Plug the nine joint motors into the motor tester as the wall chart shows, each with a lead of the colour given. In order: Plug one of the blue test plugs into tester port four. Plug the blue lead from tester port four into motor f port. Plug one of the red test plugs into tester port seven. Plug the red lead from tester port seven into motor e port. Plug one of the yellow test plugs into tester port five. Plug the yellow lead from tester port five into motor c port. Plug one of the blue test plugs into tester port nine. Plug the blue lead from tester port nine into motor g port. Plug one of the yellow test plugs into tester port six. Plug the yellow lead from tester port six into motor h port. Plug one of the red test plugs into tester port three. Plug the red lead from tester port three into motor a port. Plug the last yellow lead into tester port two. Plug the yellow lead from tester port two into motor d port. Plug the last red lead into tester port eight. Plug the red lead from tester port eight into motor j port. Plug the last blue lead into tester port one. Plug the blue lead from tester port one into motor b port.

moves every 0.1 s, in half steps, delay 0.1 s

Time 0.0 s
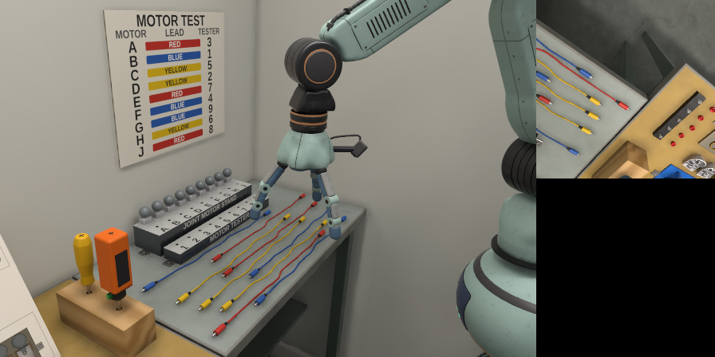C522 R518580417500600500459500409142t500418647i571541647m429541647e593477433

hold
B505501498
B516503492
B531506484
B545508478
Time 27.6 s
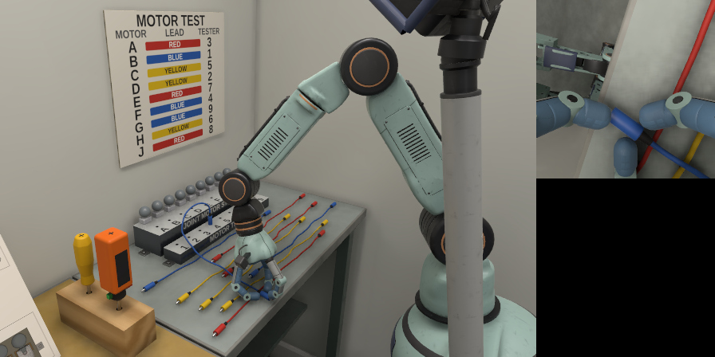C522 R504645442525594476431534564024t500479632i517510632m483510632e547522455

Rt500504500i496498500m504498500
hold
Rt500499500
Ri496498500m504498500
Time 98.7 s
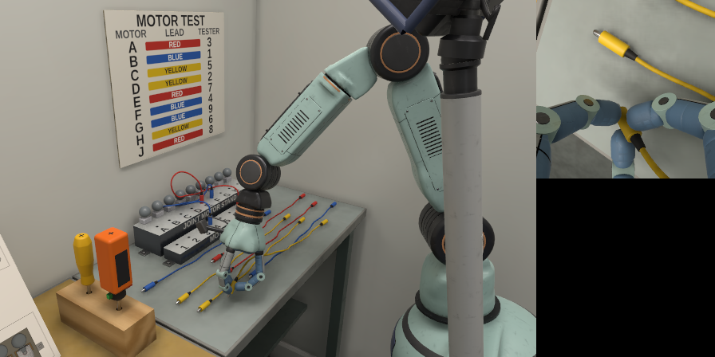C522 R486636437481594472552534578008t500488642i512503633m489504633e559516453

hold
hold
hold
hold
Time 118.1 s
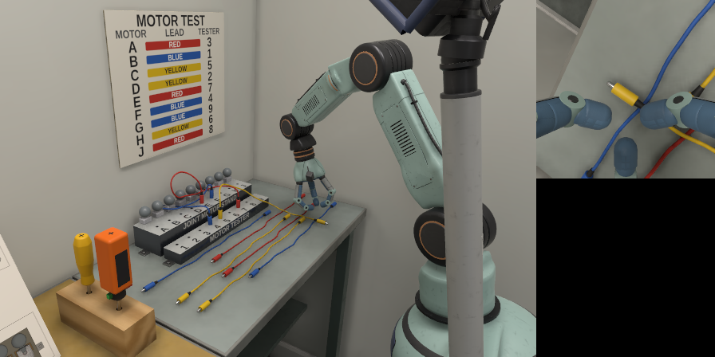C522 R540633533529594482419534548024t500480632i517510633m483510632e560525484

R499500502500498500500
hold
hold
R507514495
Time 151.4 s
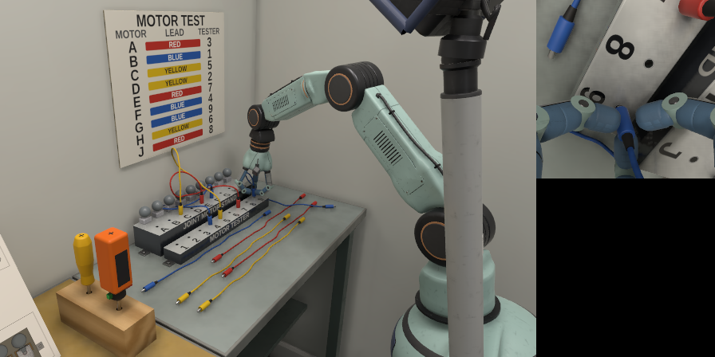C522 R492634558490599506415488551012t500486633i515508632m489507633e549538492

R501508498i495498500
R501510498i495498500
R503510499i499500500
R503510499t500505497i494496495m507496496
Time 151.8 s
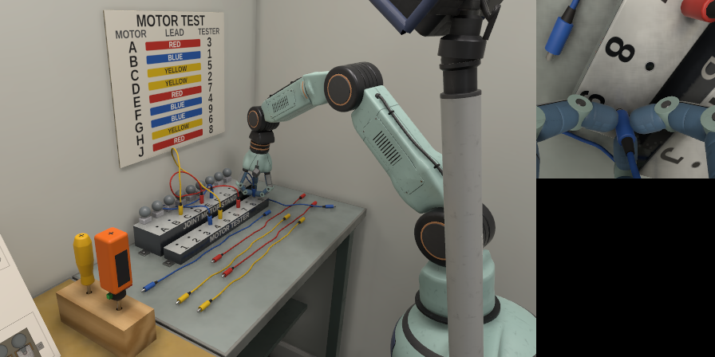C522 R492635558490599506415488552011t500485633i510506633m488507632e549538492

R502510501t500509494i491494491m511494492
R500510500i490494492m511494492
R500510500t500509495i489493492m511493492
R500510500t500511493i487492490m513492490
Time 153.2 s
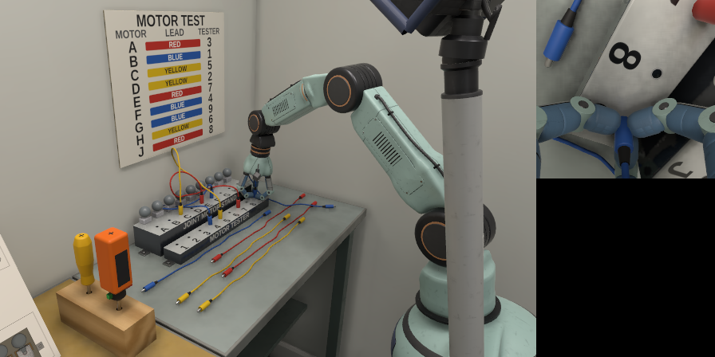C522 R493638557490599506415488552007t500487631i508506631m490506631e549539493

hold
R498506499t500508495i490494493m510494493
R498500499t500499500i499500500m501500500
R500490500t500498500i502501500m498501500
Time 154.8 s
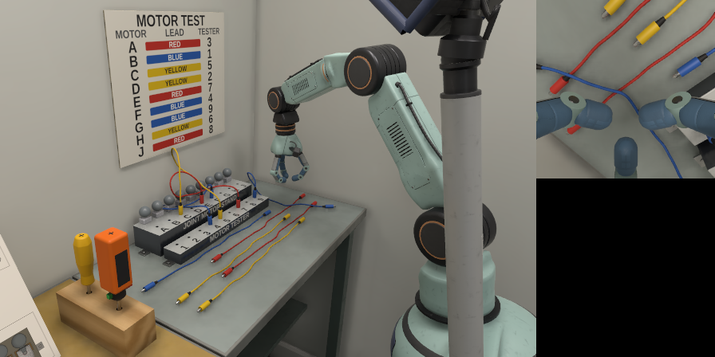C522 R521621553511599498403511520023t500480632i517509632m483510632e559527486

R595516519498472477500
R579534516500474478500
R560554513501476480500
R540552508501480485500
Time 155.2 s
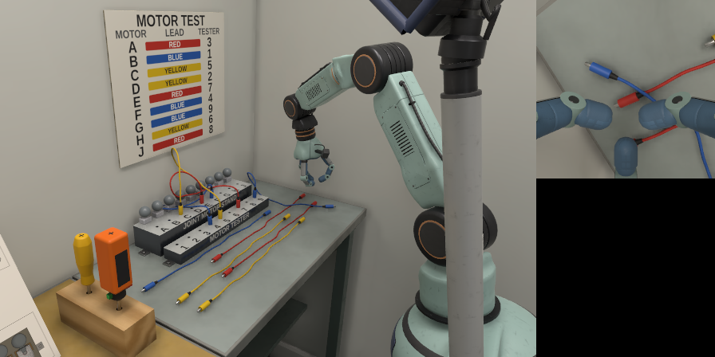C522 R542625557527596500404527500023t500480632i517510632m483510632e562527488

R524540505501486489500
R511520501
hold
hold
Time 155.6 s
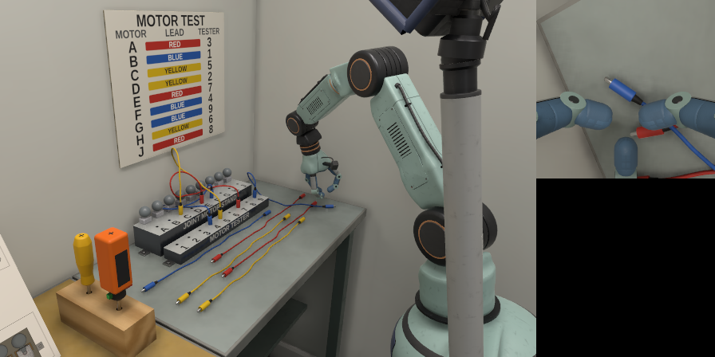C522 R548633559534594503407534490023t500480632i517510632m483510632e561529490

hold
R514520502500506500500
R527540504500512500500
R525542503500512500500
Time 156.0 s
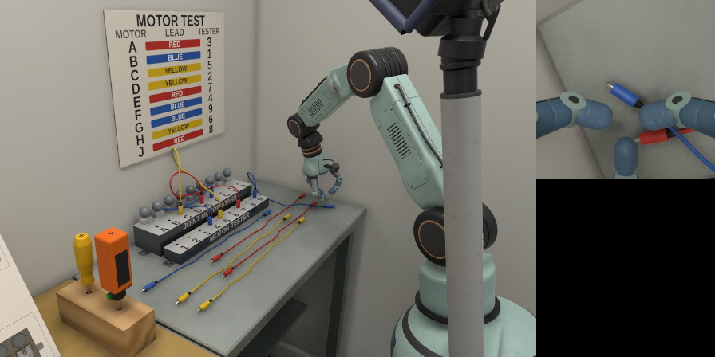C522 R550636559534594502406534493023t500480632i517510632m483510632e561529491

R517536501502508501500
R509532500500504500500
R502524501
R500514500
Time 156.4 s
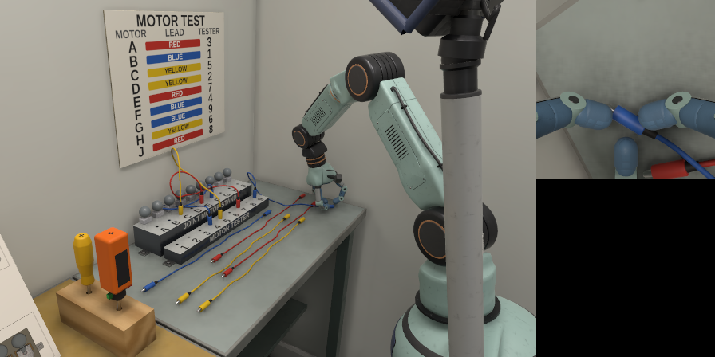C522 R553645559534594500406534498023t500480632i517510632m483510632e560533496

hold
hold
R500502500
hold
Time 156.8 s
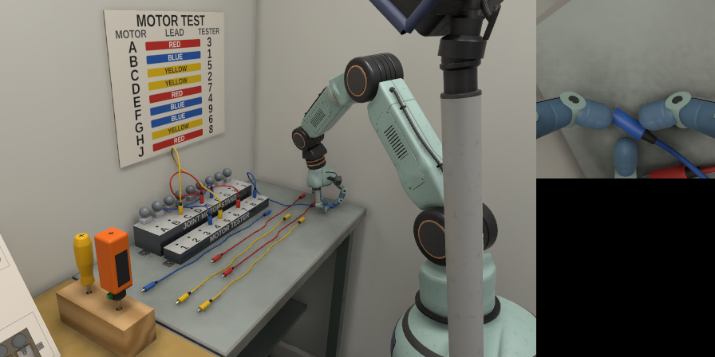C522 R553645559534594501406534498023t500480632i517509632m483510632e560533496

Rm499501501
Rt500505500i496498501m503498501
hold
Rt500499500i496498500m504498500
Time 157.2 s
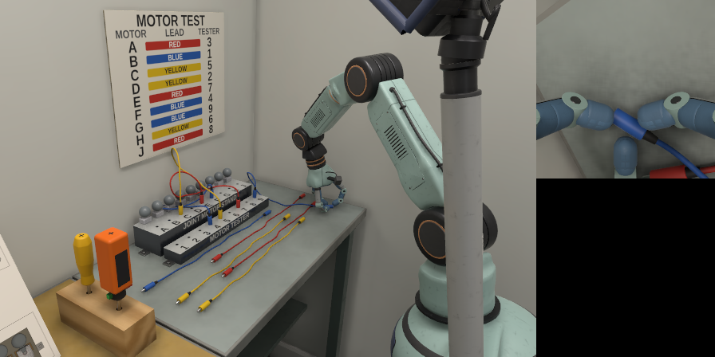C522 R553645559534594501406534498019t500483632i515508633m484509632e560533496

Ri495498500m504498500
Ri499500500m504498500
Rt500500501m500501500
Rt500507497i492496495m507496495
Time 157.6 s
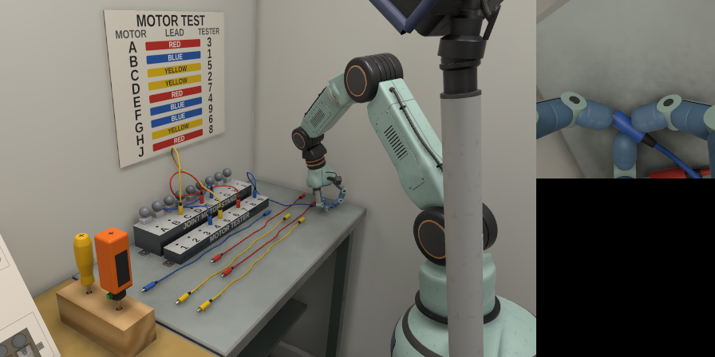C522 R553645559534594500406534498015t500481632i513507633m488506633e560533496

Rt500512493i485492488m514492488
Rt500514490i481490483m518490484
Rt500512492i482490484m518491484
Ri482491485
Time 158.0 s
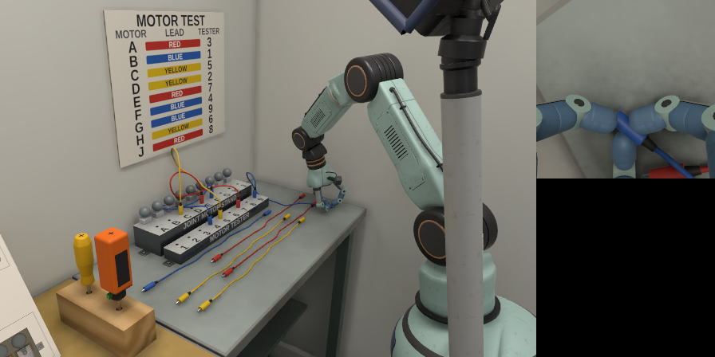C522 R554645559534594500406534498010t500485631i511506631m489505631e560533496

Rt500510494i484492487m516492487
R500498500t500512493i483491485m518491485
R500490500
R500478500
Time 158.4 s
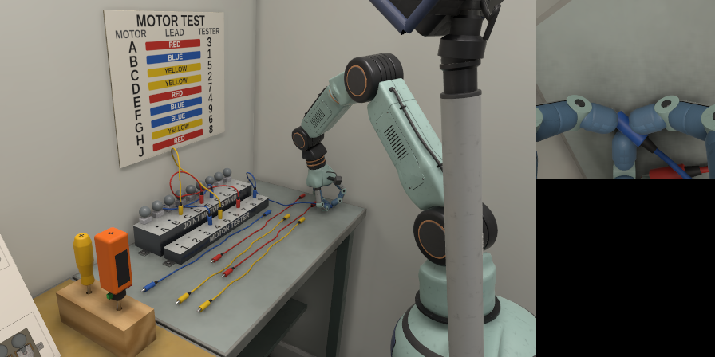C522 R554645559534594500406534498010t500485631i511506631m489505631e560533496

R500460500i482491485
R500452500
R500468500
hold
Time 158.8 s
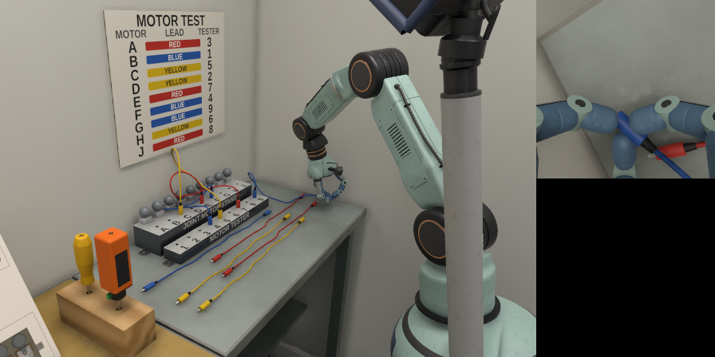C522 R554637559534594501406534498010t500485631i511506631m489505631e562530493

R499500502
hold
Rt500507505m519492484
Rt500507506i489494491m512495491
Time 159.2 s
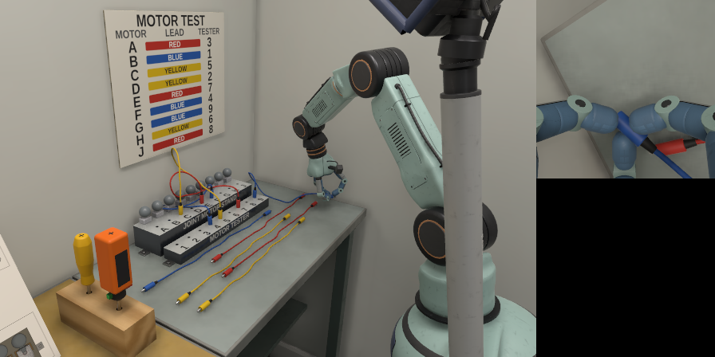C522 R553636559534594500406534498010t500485632i511506631m489505631e562530492

hold
Rt500506501i487496491
Rt500506500
Rt500506500i487497491
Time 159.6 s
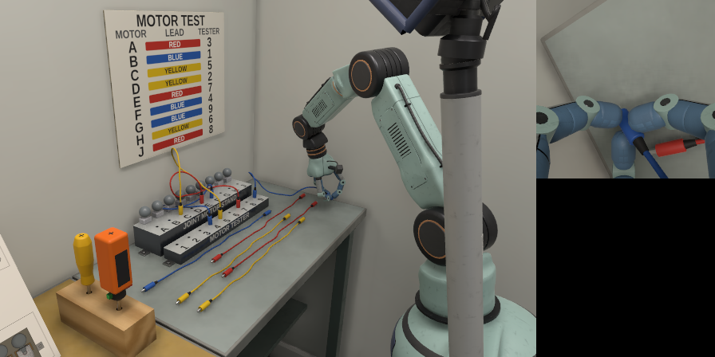C522 R553636559534594500406534498008t500488639i512504632m488505632e562530492

Rt500507501i488497493m511497493
hold
hold
hold
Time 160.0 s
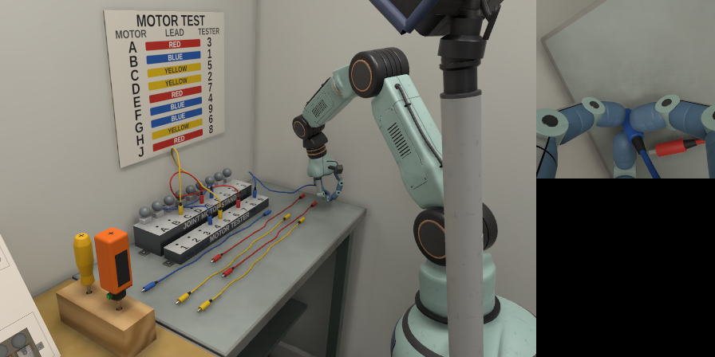C522 R553636559534594500406534498007t500491642i512506633m488506633e562530492

hold
hold
hold
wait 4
R486488498501504503500
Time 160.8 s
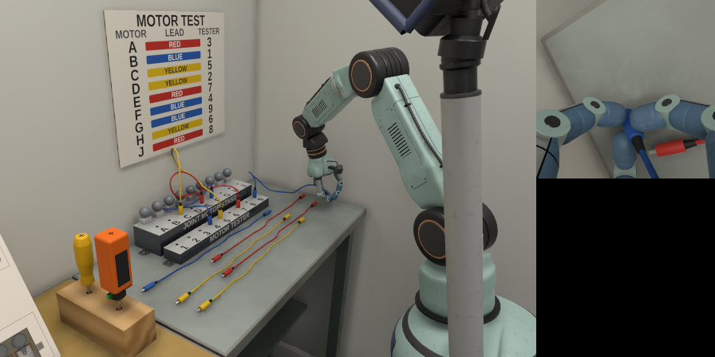C522 R553636559534594500406534498007t500491643i512506633m488506633e562530492

R469474496501508507500
R451458492500512513500
R435446491500514518500
R426438489501516521500
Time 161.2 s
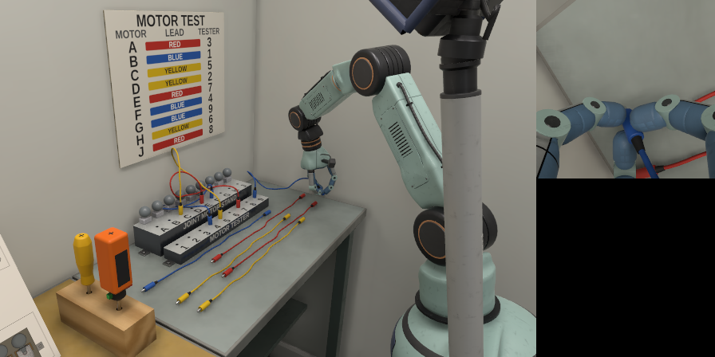C522 R545629558527596499404527504007t500491643i512506633m488506633e562528490

R421438489501518521500
R419444488501518521500
R416448486503518521500
R410456484503518521500
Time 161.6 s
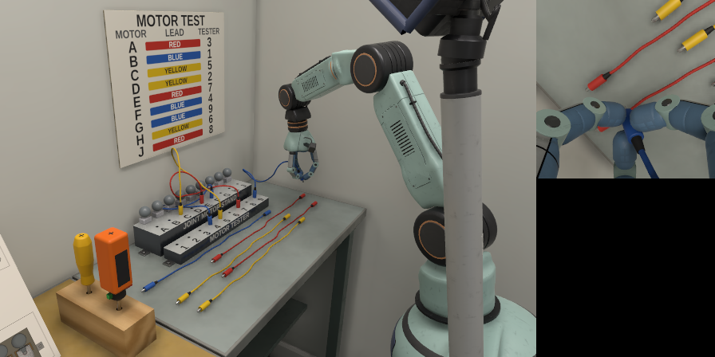C522 R527617555512599498402513517007t500491643i512506633m488506633e562526486

R409462481503518521500
R409466481506518520500
R409466481506518520500
R407468480506518520500
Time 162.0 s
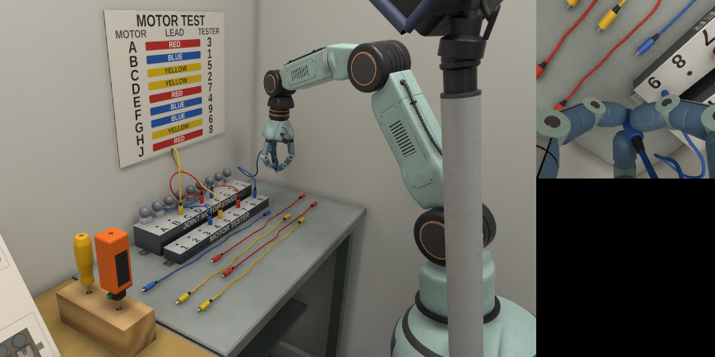C522 R504607550496600502406495533007t500491643i512506633m488506633e559525482

R407470482508518520500
R407476482508516520500
R406486484508516520500
R412506489508516520500
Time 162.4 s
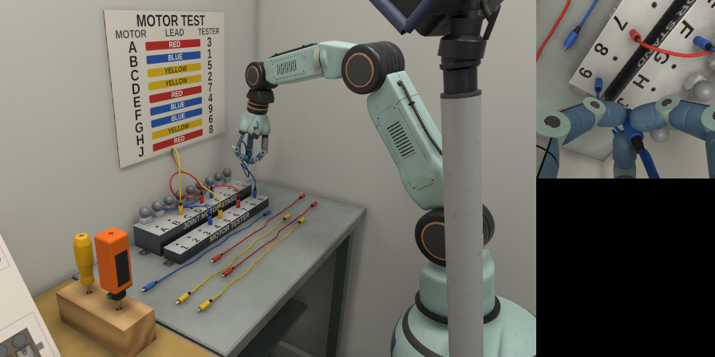C522 R483602546482598509412480544007t500491643i512506633m488506633e555526480

R421524493507514517500
R445536498506510512500
R467544500504506506500
R483548503
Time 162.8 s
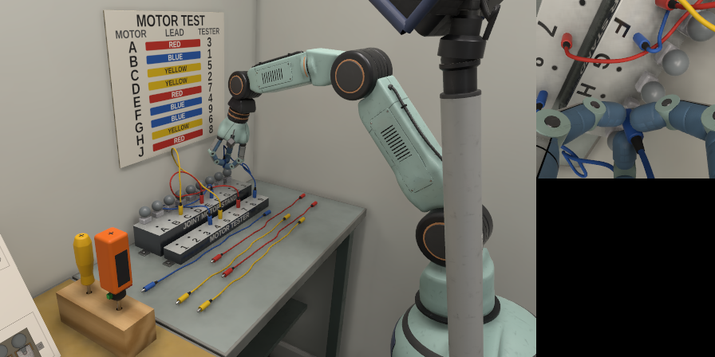C522 R470609546475596515418471550007t500491643i512506633m488506633e549530480

R491548505
R496544503
R497536501
R497520501
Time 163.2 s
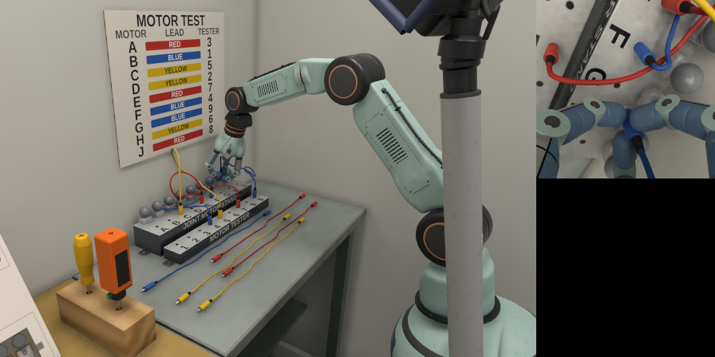C522 R468618546475596515418471550007t500491643i512506633m488506633e547533482

hold
R500500500
hold
R500502500
R500512500
R502524501
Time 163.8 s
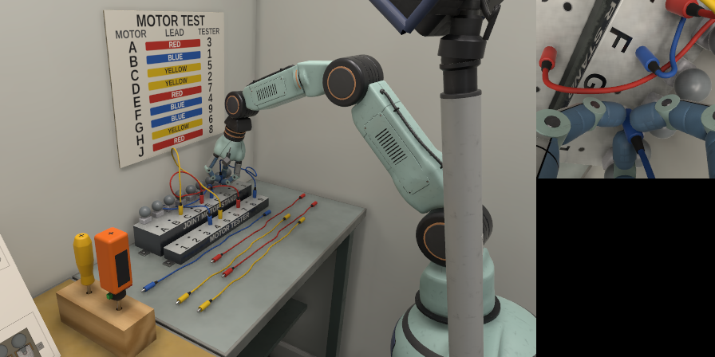C522 R468620546475596515418471550007t500491643i512506633m488506633e546533483

R499526502500498500500
R500520500
R500512500
hold
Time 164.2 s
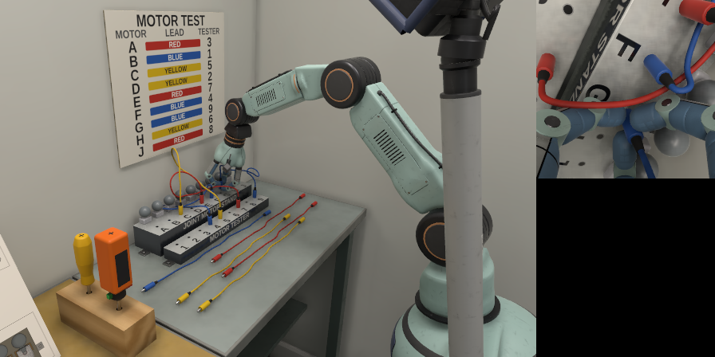C522 R468625546475596515418471549007t500491643i512506633m488506633e546534483

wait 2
R500502500
R500504500
R500506500
R500506500
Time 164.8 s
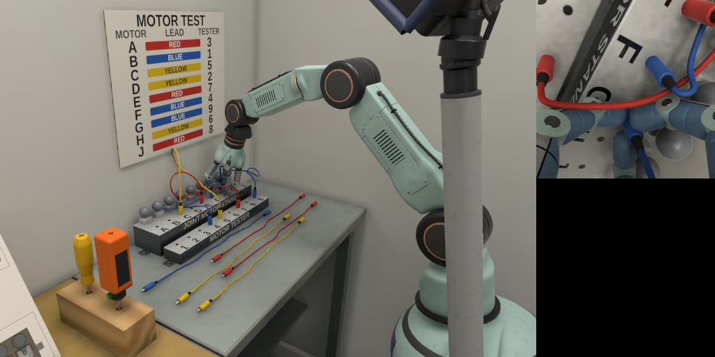C522 R468625547475596515418471549007t500491643i512506633m488506633e545535484

R500508500
R500508500
R500510500497500496500
R500512500496500494500
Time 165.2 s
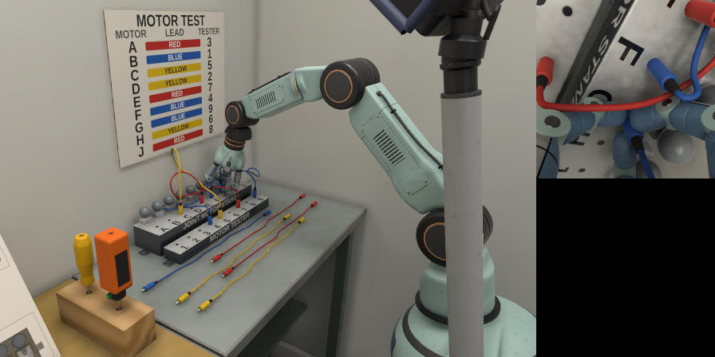C522 R468626547475596515418471549007t500491643i512506633m488506633e545535484

R500514500496500494500
R500516500496500494500
hold
R500512500497500496500
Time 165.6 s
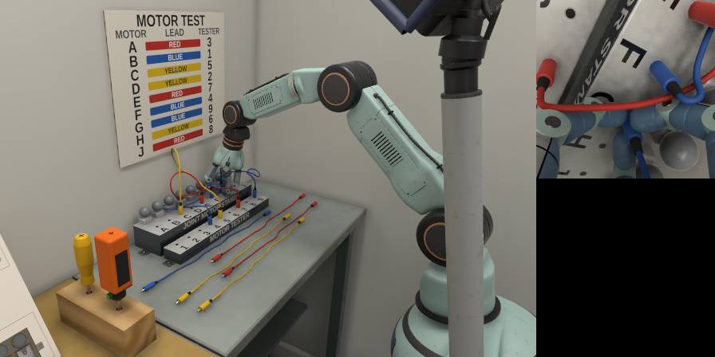C522 R468627546478597512417475550007t500492642i512506633m488506632e544537485

hold
hold
R494506504496500494500t500499492i499500500m502500500
R490502506493500488500t500486491i504503500m497503501
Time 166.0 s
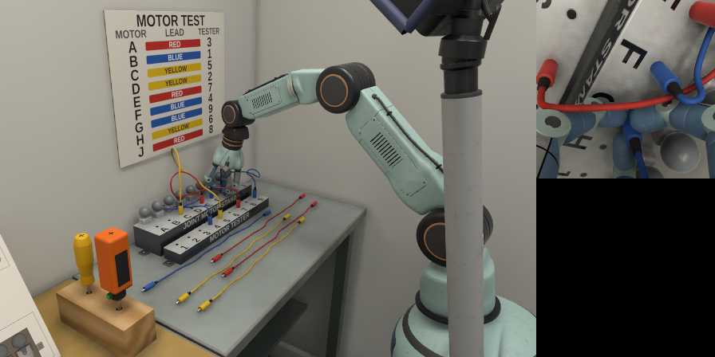C522 R468627546479597512417476550007t500492642i512506633m488506632e543537485

R488498507492500485500t500484491i505504500m496504501
R491494505493500488500t500491493
Ri501501500m498501500
R499498502t500504500m499501500
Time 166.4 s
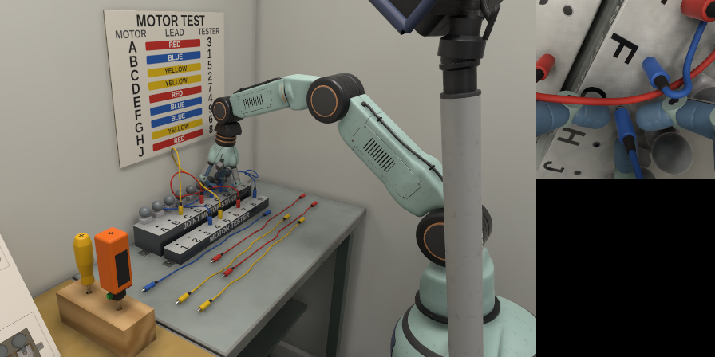C522 R467626547489599506415487551022t500478630i516509633m485508633e539545489

Rt500503503
Rt500503503
hold
hold
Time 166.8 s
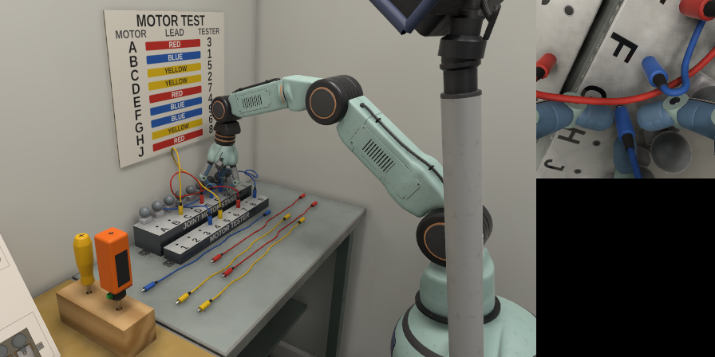C522 R467626547489599506415487551019t500482632i515509632m485508632e539545489

hold
hold
Rm499502501
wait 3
R499500502t500502499i498499500m501500500
Rt500505500i496498500m504498500
Ri496498500m504498500
Rt500504500i496497500m504498500
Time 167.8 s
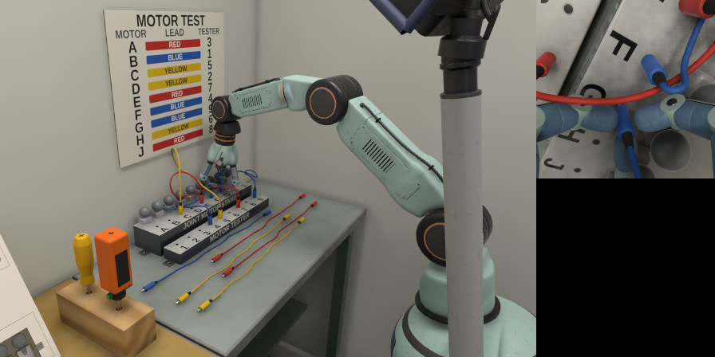C522 R467626548489599506415487551013t500486633i513508633m487507633e538545489

Rt500499500i496497500m504498500
R499502502i496497500m500500499
R500506500t500507496i492496494m508495494
R503508499t500513492i485492487m516491487
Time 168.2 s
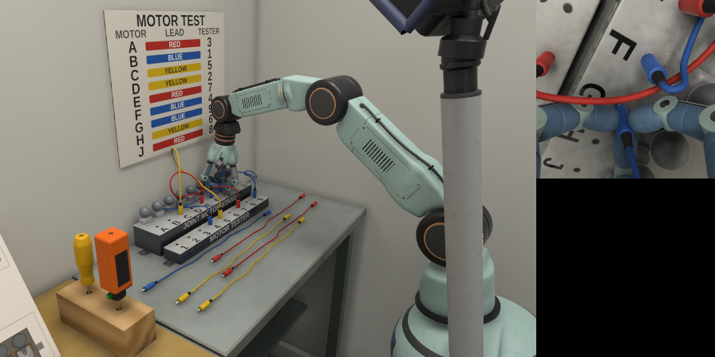C522 R467626548489599506415487551008t500486632i509505633m489506632e538545489

R503510499t500517488i481489481m521488482
R500514500t500517487i481489481m521488481
R497516501
R497520501
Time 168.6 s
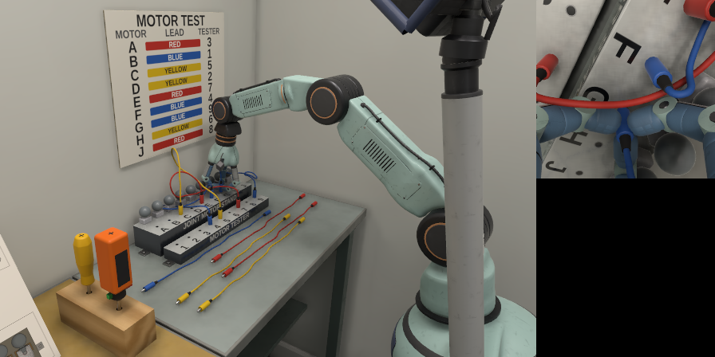C522 R467627547488599506415487551007t500487632i509505631m490506631e539545489

R499522502t500517488
R499524502
R499518502
hold
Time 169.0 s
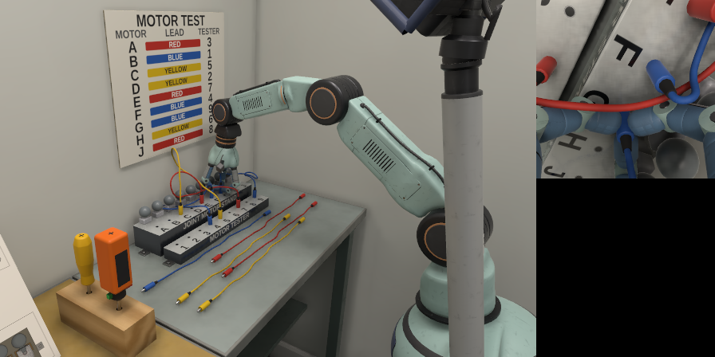C522 R467628547488599506415487551007t500488632i509505631m491506631e538545489

hold
R499512502t500515489i482490484m518489484
R499506502t500506495i492495493m508495493
R499500502t500496500i503502500m497502500
R500492500t500493501i508505501m492504501
R503476499t500492501i509506502m491505502
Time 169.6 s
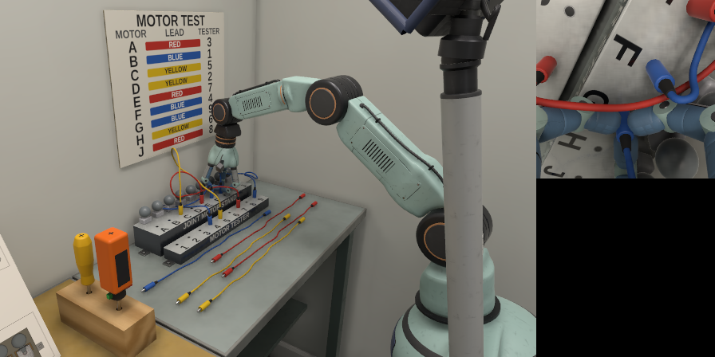C522 R467628547489599506415488551010t500486632i511506631m489506631e539545489

R506462496500502500500t500495501m492504502
R512452493499508497500t500499500i502501500m495503501
R522448486497514496500m498501501
R538444476496522494500i499499500m501500500
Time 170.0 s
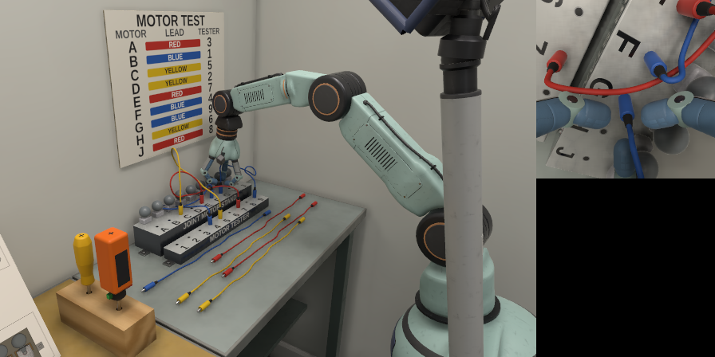C522 R469621547490599506416488554026t500479633i518511633m481511633e540542488

R557446465495530491500m502499500
R570464451493534492500
R570484441491536491500
R549500426491536491500
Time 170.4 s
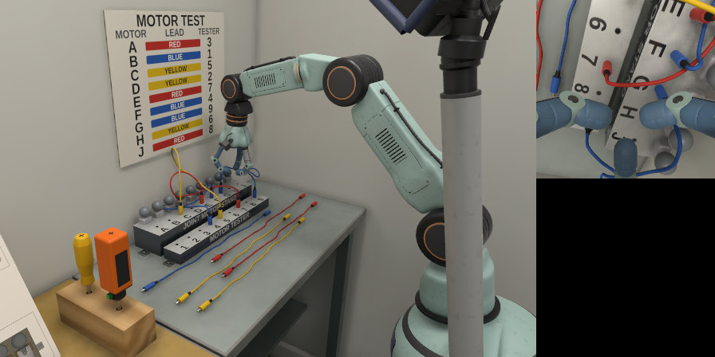C522 R480610539495600504429493570024t500480632i517510633m482510633e548531481

R520508412491536491500
R498512402490536493500
R489512397487536494500
R486514396487536494500
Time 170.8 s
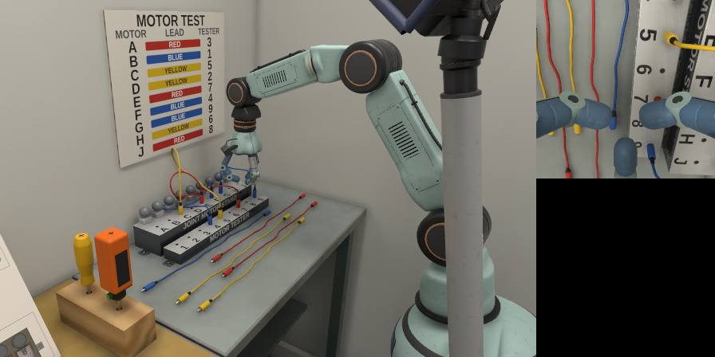C522 R486611521501600499450501587024t500480632i517510633m482510633e553524473

R483514397489536495500
R482514398488536497500
R485514397487536498500
R485514397487536498500
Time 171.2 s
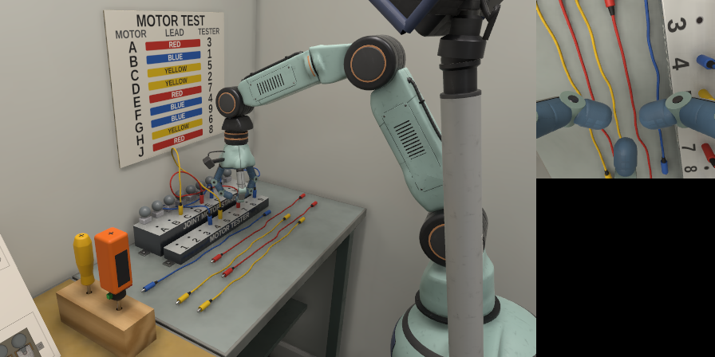C522 R483614498503599490476510597024t500480632i517510633m482510633e554521466

R483514397487536498500
R484514399488534501500
R485514397488534501500
R485514397488536501500
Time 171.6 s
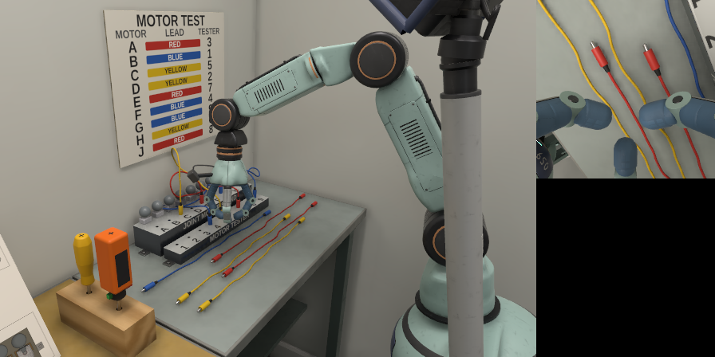C522 R479618472499598481506519598024t500480632i517510633m482510633e555519460

R483514397488536503500
R485516397487536505500
R487520401487536505500
R489538417489534504500
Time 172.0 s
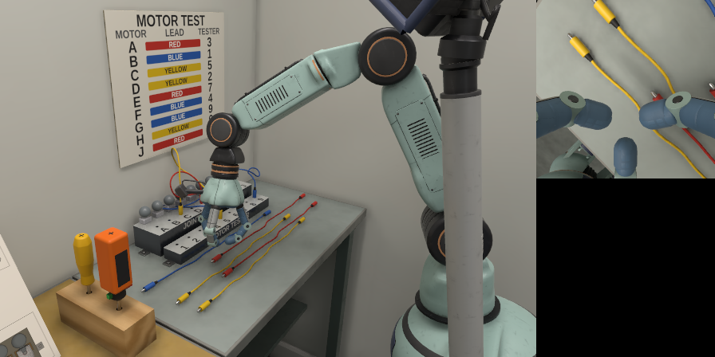C522 R476621452492596475528526592024t500480632i517510633m482510633e556517456

R490554438491532505500
R493552459491524505500
R496540476494516504500
R498522490
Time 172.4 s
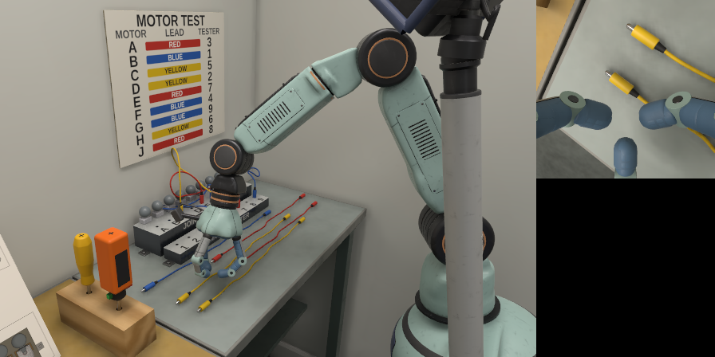C522 R474630437484594471548533581024t500480632i517510633m482510633e554518453

R499506497499502502500
hold
R500500500
R498504499
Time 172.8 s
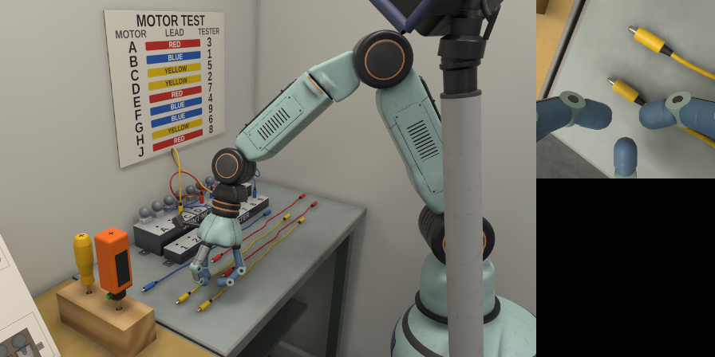C522 R474633436482594470550535579024t500480632i517510633m482510633e553519453

R494522490
R486540482502498501500
R486542482
R490536489500498500500
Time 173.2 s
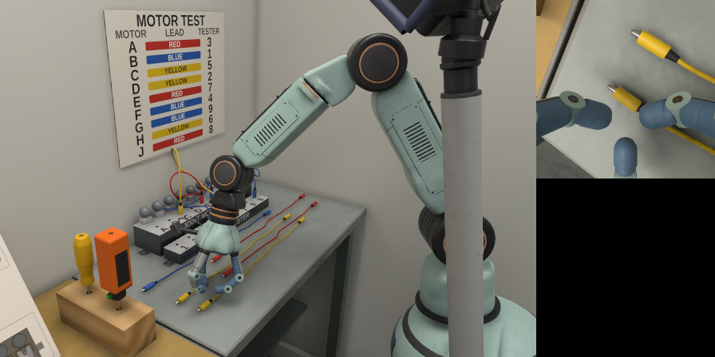C522 R472639433482594471550534580024t500480632i517510633m482510633e547522453

R496530494
R499526497
R500516500
hold
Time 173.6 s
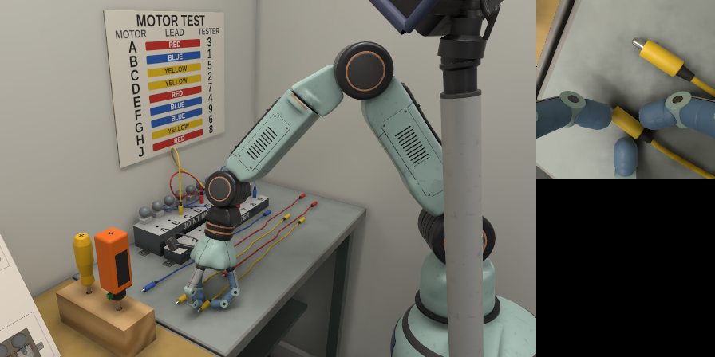C522 R471645432482594471549534580024t500480632i517510633m482510633e544524452

R500502500
hold
Rt500499500i496499500m504499500
hold
